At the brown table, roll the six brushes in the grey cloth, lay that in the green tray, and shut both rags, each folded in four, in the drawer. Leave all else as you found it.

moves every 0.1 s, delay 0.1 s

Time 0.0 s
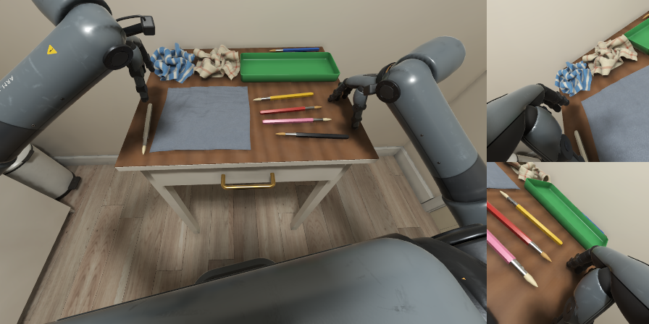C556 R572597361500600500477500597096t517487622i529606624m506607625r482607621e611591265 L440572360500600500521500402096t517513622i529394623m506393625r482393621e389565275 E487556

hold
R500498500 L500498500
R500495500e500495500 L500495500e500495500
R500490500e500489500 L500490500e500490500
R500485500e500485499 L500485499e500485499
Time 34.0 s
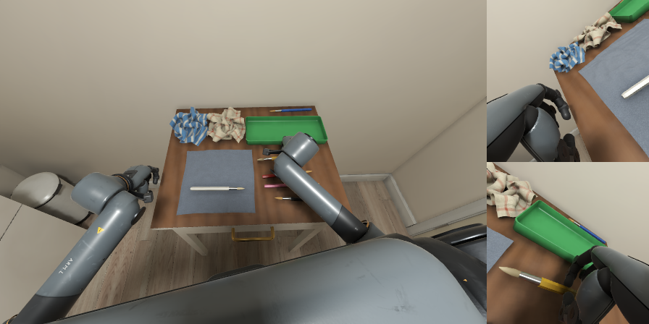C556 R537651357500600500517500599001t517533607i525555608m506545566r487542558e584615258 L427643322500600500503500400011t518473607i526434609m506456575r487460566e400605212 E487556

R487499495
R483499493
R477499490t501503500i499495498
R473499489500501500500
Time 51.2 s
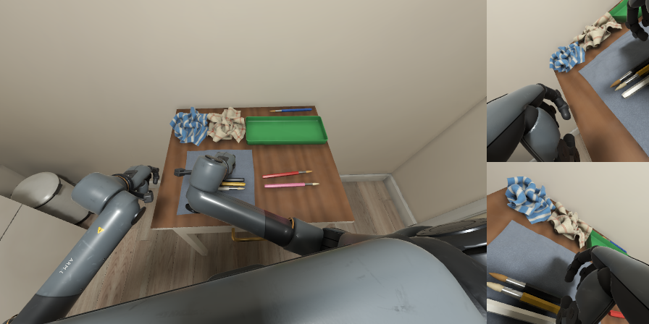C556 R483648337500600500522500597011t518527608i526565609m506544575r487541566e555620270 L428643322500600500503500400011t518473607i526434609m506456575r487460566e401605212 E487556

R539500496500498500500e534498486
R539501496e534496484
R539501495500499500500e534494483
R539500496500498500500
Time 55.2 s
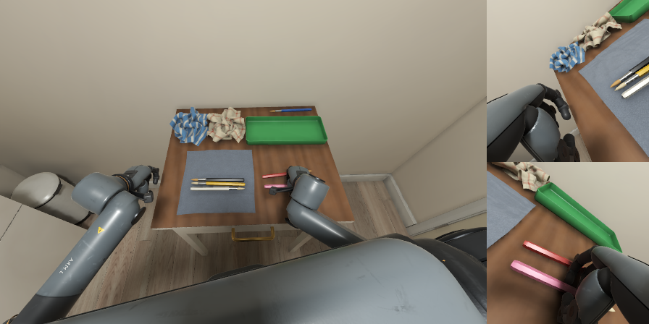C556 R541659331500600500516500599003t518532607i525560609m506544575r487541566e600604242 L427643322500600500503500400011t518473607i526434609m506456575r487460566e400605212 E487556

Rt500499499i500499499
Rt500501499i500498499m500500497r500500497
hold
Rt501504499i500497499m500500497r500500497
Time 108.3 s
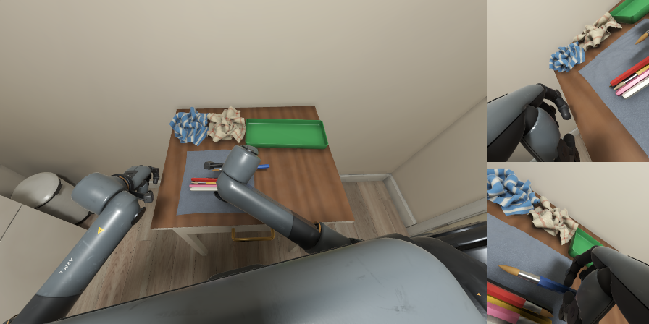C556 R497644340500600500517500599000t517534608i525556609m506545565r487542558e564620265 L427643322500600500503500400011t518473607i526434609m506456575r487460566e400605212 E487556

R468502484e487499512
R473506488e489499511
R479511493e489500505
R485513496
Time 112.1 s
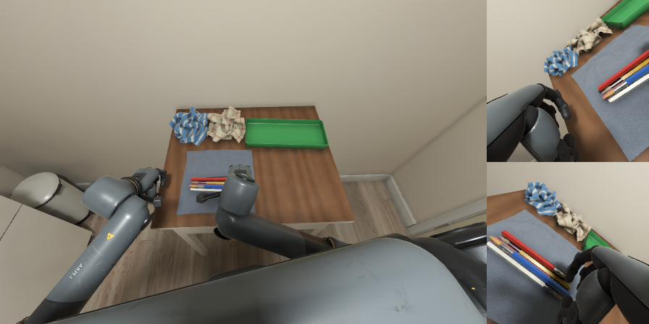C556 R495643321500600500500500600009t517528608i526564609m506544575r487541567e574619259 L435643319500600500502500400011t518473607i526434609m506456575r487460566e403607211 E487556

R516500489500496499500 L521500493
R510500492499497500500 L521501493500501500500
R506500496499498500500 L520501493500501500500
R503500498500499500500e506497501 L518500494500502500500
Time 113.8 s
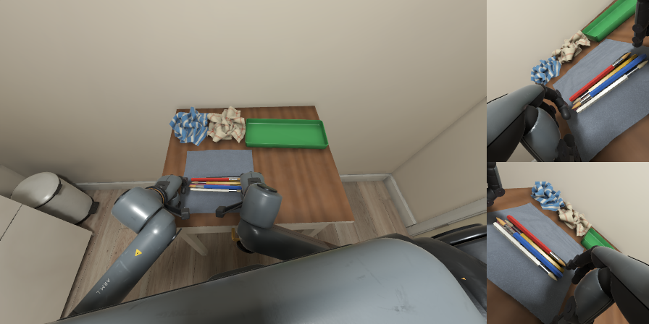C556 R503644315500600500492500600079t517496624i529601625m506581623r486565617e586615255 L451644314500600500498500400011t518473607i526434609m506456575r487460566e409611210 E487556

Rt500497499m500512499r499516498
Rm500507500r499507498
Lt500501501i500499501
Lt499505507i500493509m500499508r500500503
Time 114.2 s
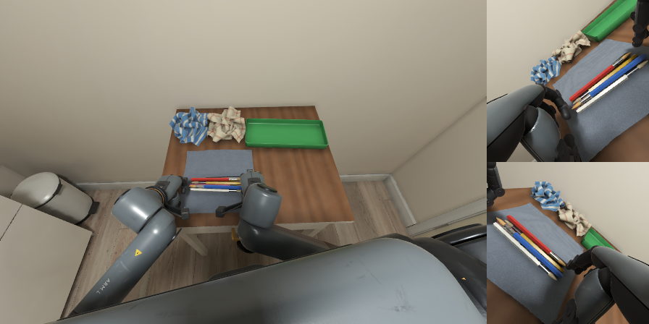C556 R503643315500600500492500600096t517487622i529602625m506606624r482605621e586615255 L451644314500600500498500400011t518473607i526434609m506456575r487460566e409611210 E487556

Rr500501500 Lt499517515i502479516m500494527r500501519
Lt500527514i503468512m500468544r499479546
Lt500531507i503471504m500446538r496445550
Lt501522500i501486499m500452519r495442532
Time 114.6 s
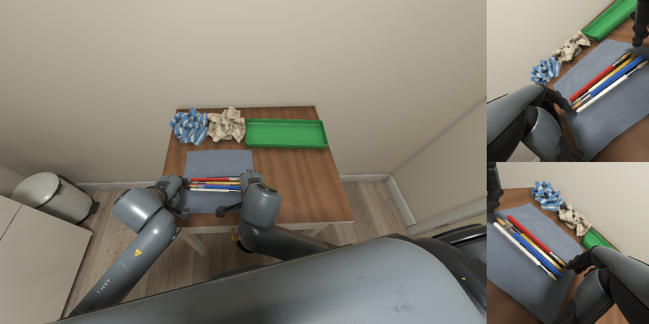C556 R503644315500600500492500600096t517488622i529602625m506607625r482607621e586615255 L451644314500600500498500400058t517496623i528405625m506438615r487452604e409611210 E487556

Li501494499m500473504r497460507
Lt500504499m500485500r498480498
Lr499489498
hold
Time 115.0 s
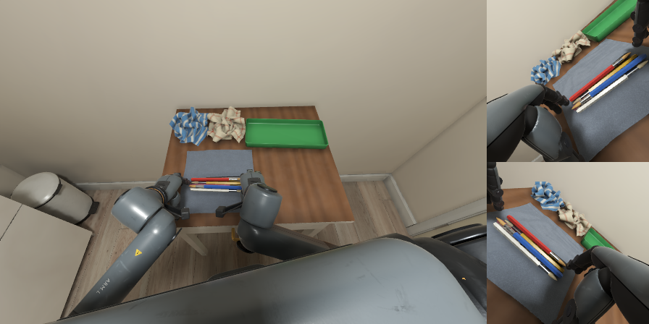C556 R503644315500600500492500600096t517488622i529602625m506607625r482607621e586615255 L451644314500600500498500400096t517512622i529394624m506396625r482397622e409611210 E487556

hold
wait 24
Rt500502501i500501500m500499500 Lr500501500
R500501500t500513502i500496500m500494500r501494500 Lt500494502i499505501m500506500r501506500
R500502500t500518502i499490500m500488500r501488500 L501501500t500489502i499511501m500511500r501511500
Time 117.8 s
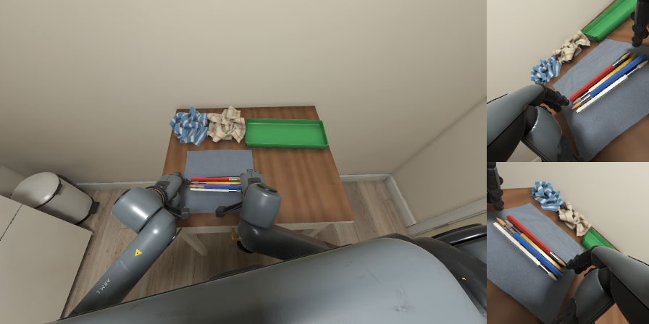C556 R503644315500600500492500600096t517489622i529602625m506606624r482607621e586615255 L451644314500600500498500400096t517513622i529395624m506394625r482394621e409611210 E487556

R500503499i499489500m500488500r501488500 L501503500499500500500i499513501m500511500r501511500
R500503499t500510500i499490500m500488500r501488500 L501503499t500489500i499512500m500511500r501511500
R499504499t500511500i499489500m500488500r501488500 L501503499t500490500i499511500m500511500r501511500
R499504499t500512500i499490500m500488500r501488500 L501504499t500490500i499511500m500512500r501511500
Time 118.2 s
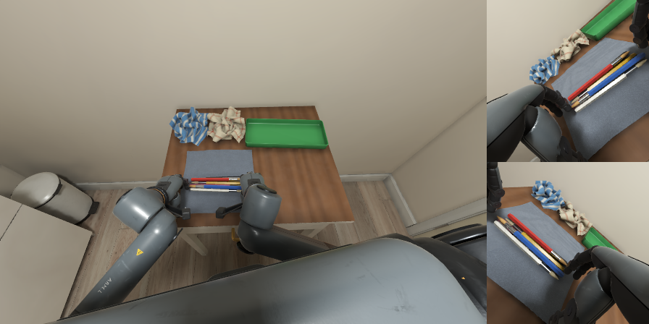C556 R502645315500600500492500600069t517506624i527590625m506592625r483592621e586614254 L452645313500600499498499400076t517501624i528409625m506406625r483407621e409611210 E487556

R499504498t500511500i499490500m500488500r501488500 L501504499t500489500i499511500m500512500r501511500
R499504498499501500500t500509500i499489500m500488500r501488500 L501504500t500490500i499511500m500512500r501512500
R500504499t500498500i500499500m500499500r501494500 L501504500t500491500i499510500m500512500r501512500
R500504499t500503499i500496499m500498500r501494500 L501504499t500491500i499506500m500506500r500505500
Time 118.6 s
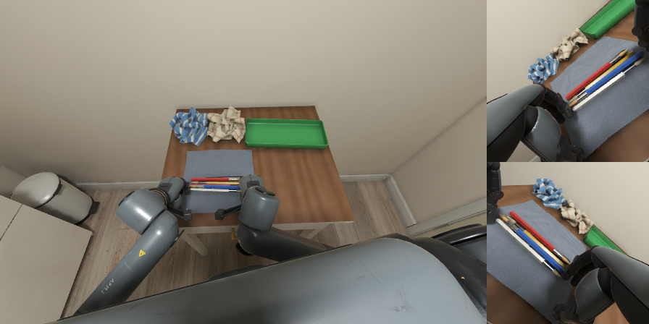C556 R502647314500600499493501600038t517520624i526574625m506575625r485575621e585615254 L452647313500600499498499400045t517486624i526425625m506424625r485424621e409611210 E487556

R499504499t500501500i500496500m500497500r500498500 L501504499t500501500i500502500m500501500r500504500
R499504499t500504500i499495500m500495500r500497500 L501504499t500497499i500504499m500503499
R499504499t499503500m500495500 L501504500i500501500m500502500
R499504498t500505499i500497499m500499499 L501504500499499500500t500495500
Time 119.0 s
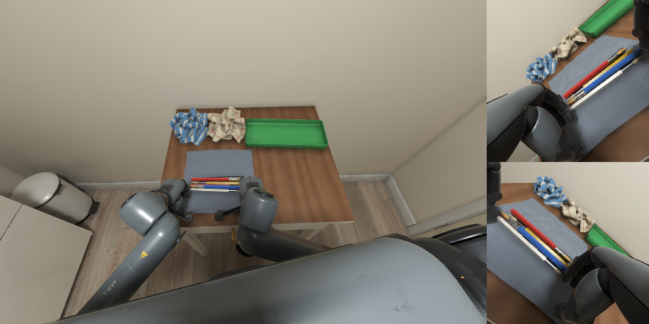C556 R502649314500600499493501600034t517522624i526571625m506573625r485571621e585615253 L453648313500600499498499400034t517481624i526431624m506429624r485429621e410611209 E487556

R499504498t500501500i500499500m500498500 L501504500t500498500i500501500
R500504499 L501504499t500494499i500503499m500502499
R500504499t500499500 L501504499t500499500i500500499m500501500
R499504499 L501504499t500499500i500498500
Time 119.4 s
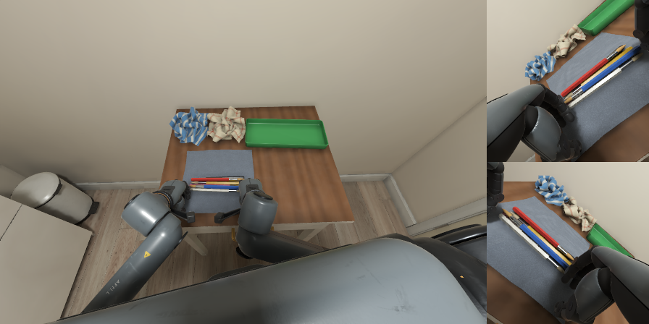C556 R501650313500600499493501600030t517523624i526570625m506570625r485570621e585615252 L453650313500600499499499400029t517477623i525432624m506430625r485430621e411612209 E487556

R499504499499501500500 L501504500
R499504499 L501503500m500499500
R499504499 L501503500
R499504498 L501504499
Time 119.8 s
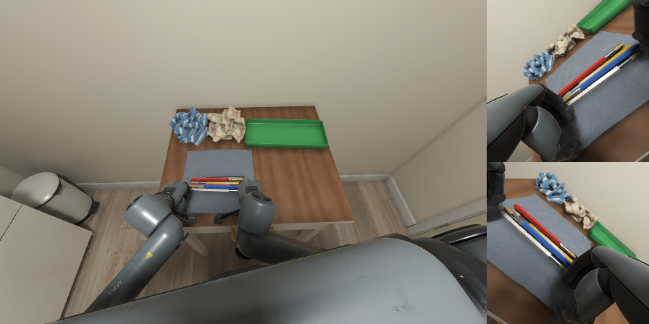C556 R501652313500600498494502600030t517523623i526570625m506570625r485570621e585615252 L453652313500600499499499400029t517476623i526430624m506430625r485430621e411612209 E487556

R499503499 L501504499499500500500
R500502499 L500503499
R500501500
R500501500 L500501500
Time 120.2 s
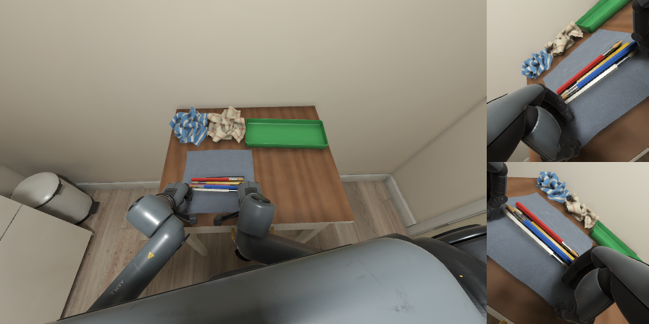C556 R501653312500600498494502600030t517523623i526570625m506570625r485570621e585615252 L454653312500600498499498400030t517476623i526430624m506430625r485430621e411612209 E487556

hold
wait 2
R500501500 L500500500
R500502500 L500501500
R500503500 L500503500
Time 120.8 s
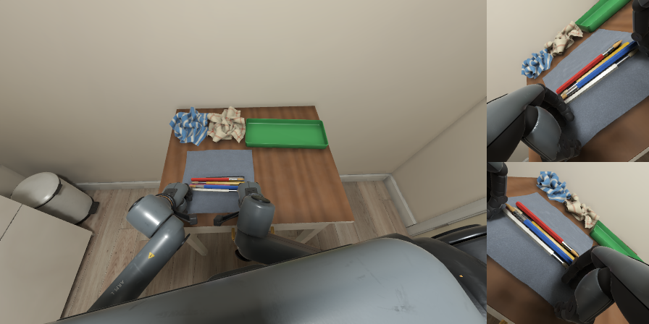C556 R501654312500600498494502600030t517523623i526570625m506570625r485570621e585615252 L454654312500600498499498400030t517476623i526430624m506430625r485430621e411612209 E487556

R500503500 L500503500
R500503500 L500503500
R500503499 L500503499
L500503499
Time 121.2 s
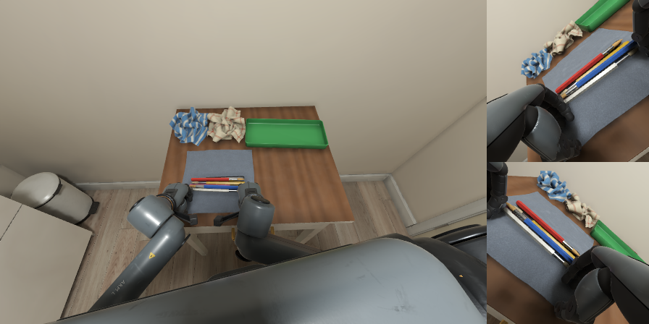C556 R501655312500600499494501600030t517523623i526569625m506570625r485570621e585615252 L454654313500600498499498400029t517476623i526430624m506430625r485430621e411612209 E487556

R500503500
R500504500
Ri500501500 Li500499501
R500503499 L500504500
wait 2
Rm500501500 L500504499
hold
Rt500501500m500499500r500496500 Li500501500r500504500
Rt500506499i500497499m500498499r501494500 Lt500493499i500505499m500502499r501507500
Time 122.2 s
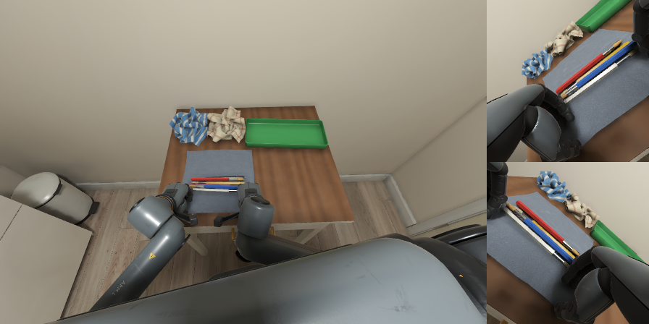C556 R501655312500600499494501600030t517523623i526570625m506570624r485570621e585615252 L454654313500600499499499400029t517476623i526431625m506430625r485430621e411612209 E487556

Rt500502500i500498500m500498500r500498500 L500503499t501485497i499509498m500505499
Rt500503500i500498500m500499500r500497500 L500503499t501482495i499511497m500506498
R500503499t501509498i500494499m500497500 Lm500505499r500502500
Rt501517495i499490498m500495499r500497500 L500502499t499511503i501493502m500498501r500496500
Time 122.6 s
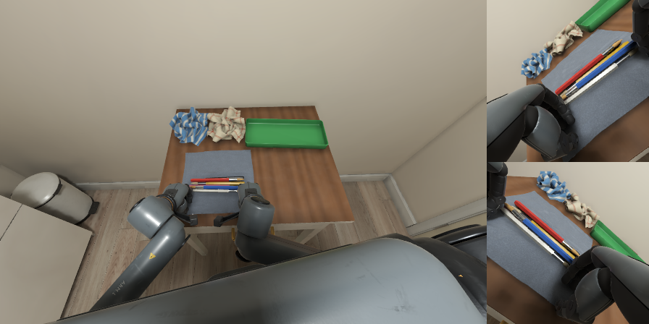C556 R501655312500600499494501600025t517526623i525568624m506568624r486566621e585615251 L454655312500600498499498400010t518463621i525439623m506434623r486436621e412612209 E487556

Rt501516495i499490498m500495499r500498500 L500502500t499513505i501493503m500497502r500500499
Rt501511497m500496499r500498500 Lt500505502i500497501m500499501r500503500
R501502500i500496499m500497499r500497500 Lt500503501i500496502m500500501r500499500
R500503501t500499501i500499500m500498500r500497500 Lt500503501i500495502m500500501r500498500
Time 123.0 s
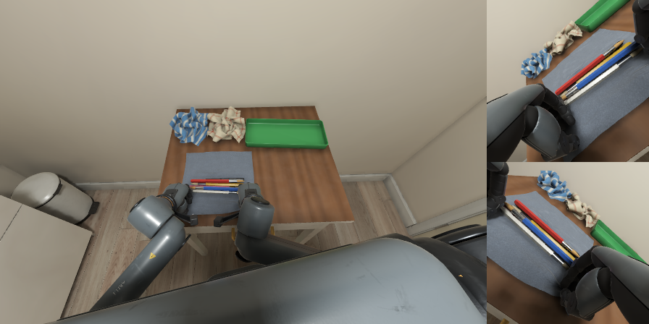C556 R501655312500600499494501600001t518543619i525559622m506563623r486563621e585615252 L454655313500600498499498400016t517469623i525439623m506435624r486436621e412612209 E487556

Rt499495502i500500501m500499501r500497500 Lt499504501
Rt499493503i500502502r500497500 Li501493502
Rt500499501i500500501m500499501 Lt500497499i500499500r500505500
Rt500500501r500498500 L499503500t501489497i500503499m500502499r501507500
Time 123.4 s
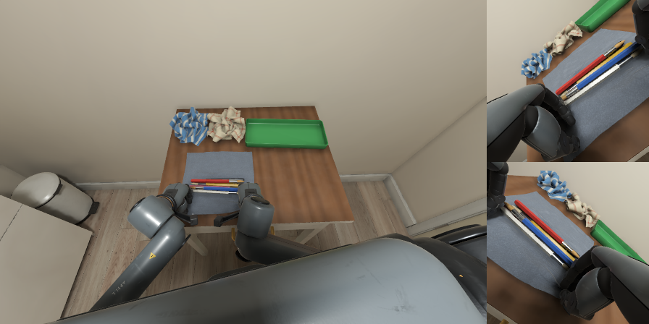C556 R501655312500600499494501600001t518541620i524557622m506561623r486560621e585615252 L454654313500600498499498400018t517472624i525438624m506435624r486435621e412612209 E487556

Rt500499501i500502501r500498500 Lt502483495i499506498m500504498
Rt500497501 Lt502483495i499508498m500505499
Rt500503499i500500501m500499500r500498500
R501503499t501509497i500496499m500497500 Li500504499m500502500r500501500
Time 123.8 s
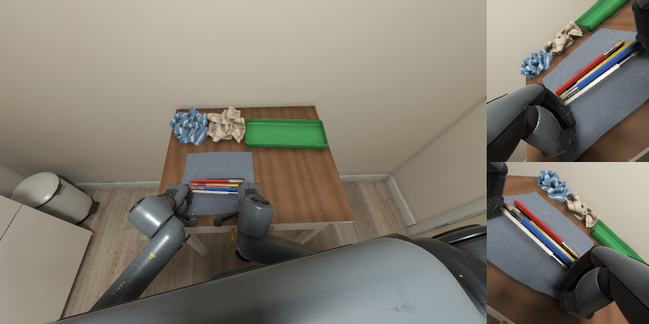C556 R501655312500600499494501600002t518540621i524556623m506559623r487557621e585615251 L454655312500600498499498400002t518459620i525442623m506438623r486441621e412612209 E487556

R500500500500500500500t501512496i500495498m500496499 L500500500t499509504i500498502m500501501r500505500
Ri500495498m500496499r500499500 Lt499508504i500499502m500502501
Rt501507497i500495498m500497499r500499500 Lt499505503i500500501m500502501r500505500
Rr500499500 Lt499499501i500502501m500504501r500505500
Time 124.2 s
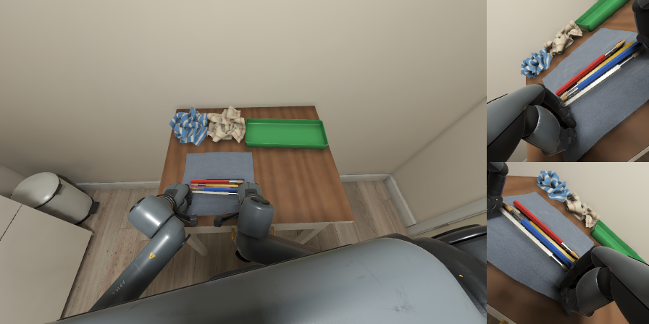C556 R501655312500600499494501600000t517546620i524555623m506556623r487555621e585615251 L454654312500600498499498400001t517461622i524444624m506441624r487445621e412612209 E487556

Rr500499500 Lt500497501i500503501m500504501r500505500
Ri500494498 Lt500503500i500498500m500499500r499494500
Rt502506498m500498500 L500499500t500504500i500496500
L500497500500500500500t500503500
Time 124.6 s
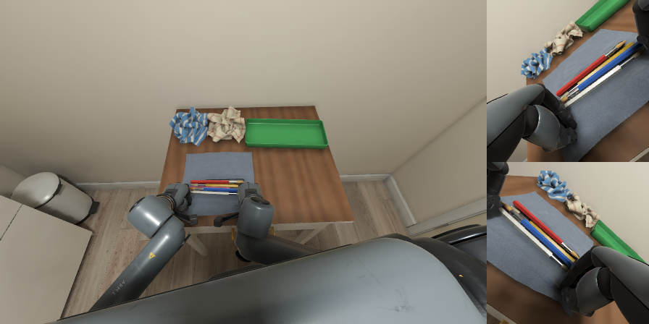C556 R501655312500600499494501600000t517546619i524555623m506555622r487554621e585615251 L454654312500600498499498400000t517461624i524446625m506445625r487449621e411612209 E487556

Rt502507498i499493498r500499500 L500496500501500500500t500507500i501492500m500494500r499493500
Rt502508497m500498499 Lt500511500i501489500m500489500r499491500
Ri499492498r500499500 L500499499502500500500t500514500i501487500m500487500r499491500
Rm500497499r500499500 L500500499502500500500r499490500
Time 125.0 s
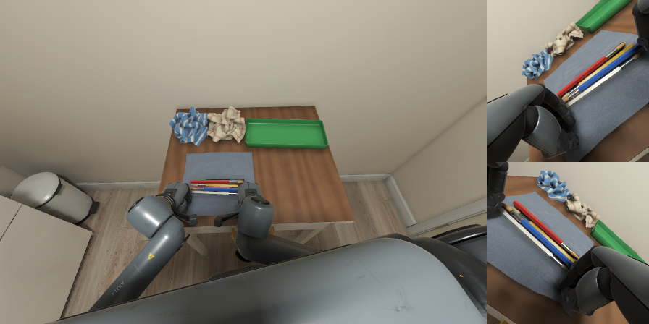C556 R501655312500600499494501600000t517546620i524555623m506554623r487553621e585615251 L454653312500600499499499400015t517469623i525436624m506437624r486438621e411612209 E487556

Rt502509496i499492497r500499500 L500500499502500500500t500505500
Rr500499500 L500499499503500500500i500499500
Rt500493504i500500501m500500502r500497500 L500499499503500500500
R500501500t500495504i500498501m500498502r500495500 L500500499
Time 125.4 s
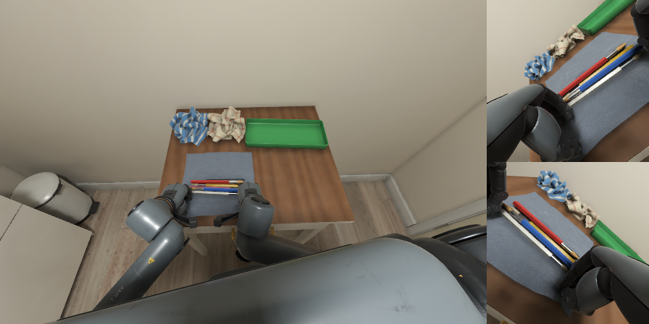C556 R501655312500600499494501600000t516546620i524554624m506554623r487552621e585615251 L454653312500600502499502400033t517478624i526428625m506428624r485428621e412611206 E487556

Rt500498503i500497501m500497501
Rt501503501i500495500m500495500
R500500500t501505500i500495499m500497500
Rt502510497i499493498m500497499
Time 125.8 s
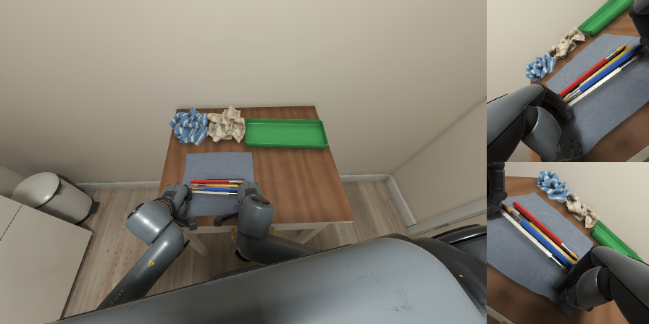C556 R501655312500600499494501600000t516541624i524552625m506551625r487548621e585615251 L454653312500600504499504400034t517479624i526428625m506428624r485428621e412611205 E487556

R500501500t503519493i499488496m500494497
Rt503523490i499486494m500493496
hold
Rt504520491
L500502500
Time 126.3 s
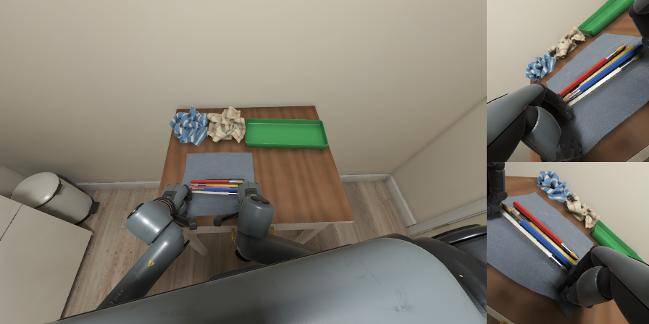C556 R501655312500600499494501600000t516545624i524552625m506550625r487547621e585615251 L454653312500600504499504400034t517479624i526428625m506428624r485428621e412611205 E487556

L500503500
L500503500
L500503500
L500503500
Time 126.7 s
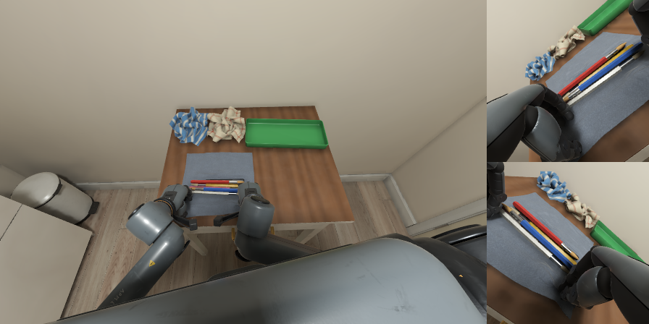C556 R501655312500600499494501600000t516545623i524552625m506550625r487547621e585615251 L454654312500600504499504400034t517479624i526428625m506428624r485428621e412611205 E487556

L500504500
hold
hold
hold
L500503500
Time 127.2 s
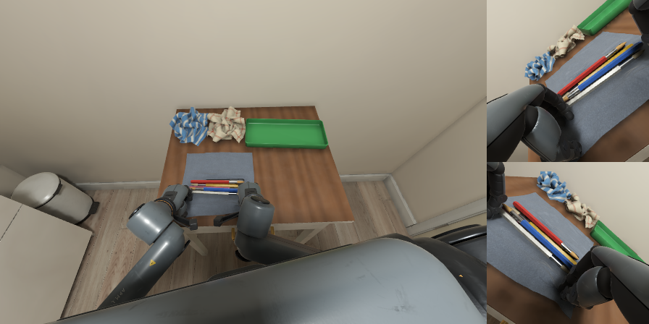C556 R501655312500600499494501600000t516545623i524552625m506550625r487547621e584615252 L454654312500600503499503400034t516479623i526428625m506428624r485428621e412611206 E487556

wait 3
Lt501499500r500503500
Lt501494500i500502500m500501500r501506500
Lt501488498i500506499m500503499
Lt502481496i499509498m500505499
Lt502486496m500505499r500502500
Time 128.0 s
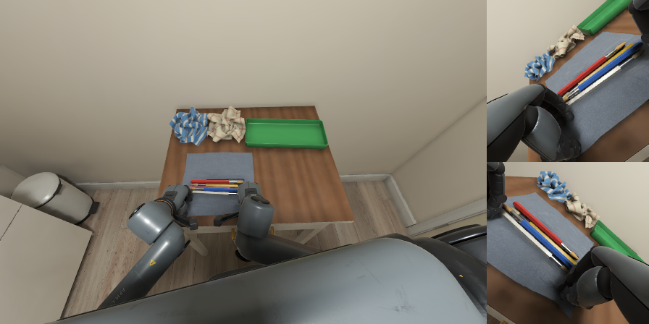C556 R501655312500600499494501600000t516545623i524552625m506550625r487547621e585615252 L454654312500600503499503400028t517474623i526430624m506429624r486433621e412611206 E487556

L500502500t501489497i499507499m500505499r500502500
Lm500504500r500503500
L500502499t500498500r500503500
L500503500t500502501i500501500r500504500
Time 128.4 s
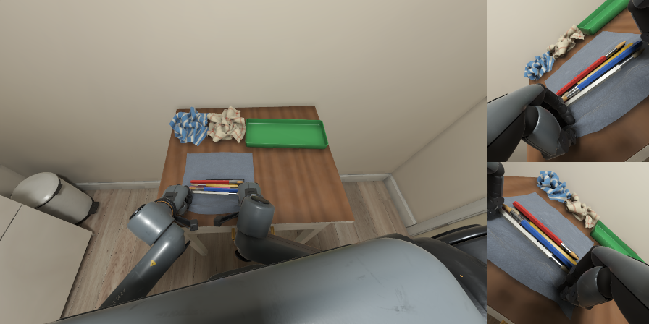C556 R501655312500600499494501600000t516545623i524552625m506550625r487547621e585615251 L454655312500600504499504400005t518459619i525439623m506436623r486435621e412611205 E487556

Lt499505503i500499501
Lt499506503i500498501m500500501r500502500
L499504499t499505502r500502500
L499504499
Lt499507502i500497501r500499500
Li500496502m500498501r500498500
L500503499t500502501i500499501m500500501r500501500
Lt500496499i500502499m500502499
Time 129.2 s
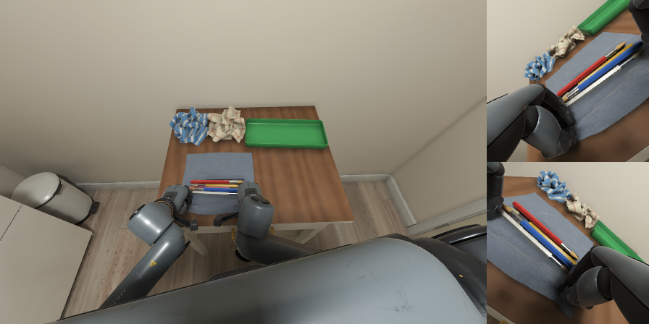C556 R501655312500600499494501600000t516545623i524552625m506550625r487547621e584615252 L454655312500600504499504400008t517462622i525439624m506437624r486439621e412611205 E487556

Lt501491498i500505499m500504499
Lt501488496i499507498m500504499r500501500
L499503500t501489496m500504499r500501500
Lt501491497i500506498m500503499r500502500
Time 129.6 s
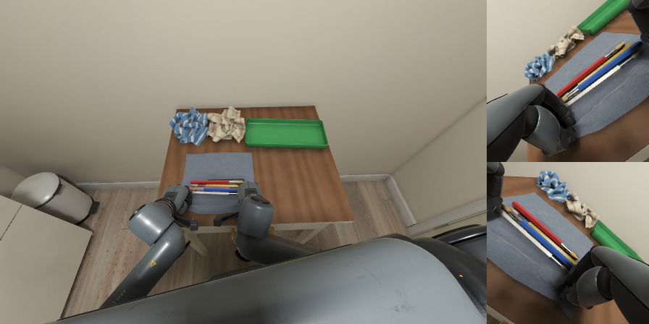C556 R501655312500600499494501600000t516545623i524552625m506550625r487547621e584615251 L454655312500600504499504400000t518457620i525441623m506440623r486441621e412611205 E487556

hold
Lt501491497i499507498m500502500
L499504500r500501500
Li499508498m500502500r500501500
Lt501491496m500503499r500501500
Lt501490496r500501500
Li499508497r500501500
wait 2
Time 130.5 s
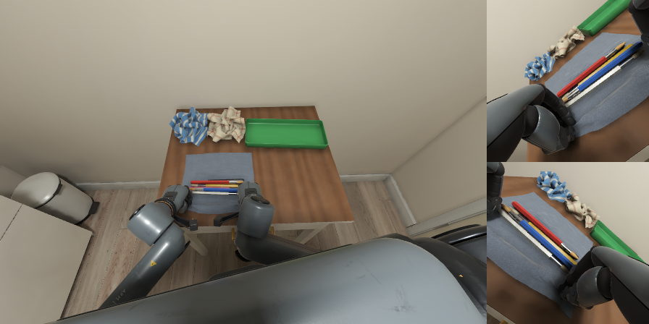C556 R501655312500600499494501600000t516545623i524552625m506550625r487547621e584615252 L454655312500600504499504400000t517456621i525442624m506443623r487445621e412611205 E487556

R500499501 L499502500498500500500
R500497501499500500500 L499500500497500500500
R500495502 L499498502497500501500
R499493502499500500500 L500495502497500501500
R499492502498500500500 L501492502496499500500
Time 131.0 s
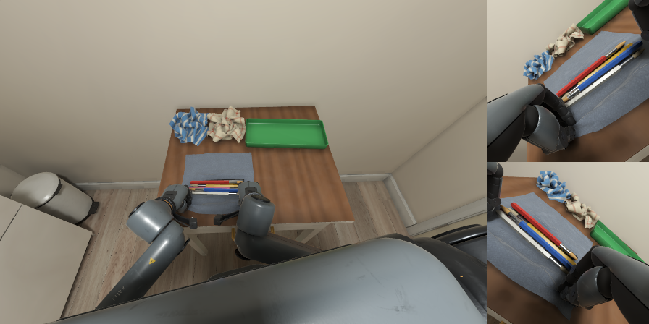C556 R501654312500600498494502600000t516545623i524552625m506550625r487547621e584615252 L454654312500600502499502400000t517455621i525441624m506443623r487445621e412612207 E487556

R500493502498500500500 L500492503496499500500
R500494502 L500494502497500500500i499509497
R500496501499500499500t501499500i500498499m500501500r500502500 L500495502498500500500
R500497500t501498500i500499499r500504500 L500497501498500500500
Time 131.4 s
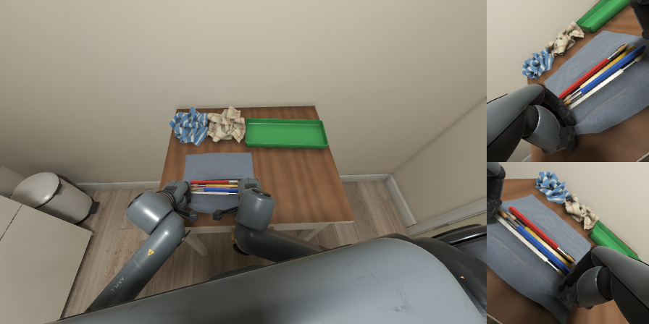C556 R501650313500600496494504600000t516545623i524552625m506550625r487547621e583616253 L454651313500600496499496400000t517455621i525441624m506443623r487445621e412613210 E487556

R500498500m500501500 L499498501r500501500
Rt501505498i500496498m500499499
Rt501504499i500496499
hold
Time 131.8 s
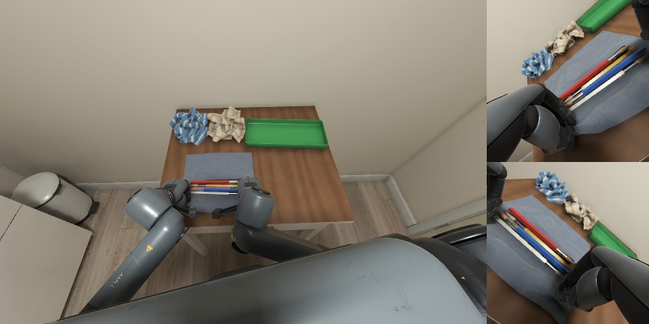C556 R501650313501600495494505600000t516542624i524553625m506551625r487551621e583616253 L454650313500600494499494400000t517456621i525441624m506443623r487445621e412613212 E487556

hold
Rt500501499i500498499m500501500
Rm500501500
Rt500502499m500499500
Rt500503499i500497499m500499500
Rt500502499i500498499m500501500r500501500
Rt500494500i501506500m500508500r499508500
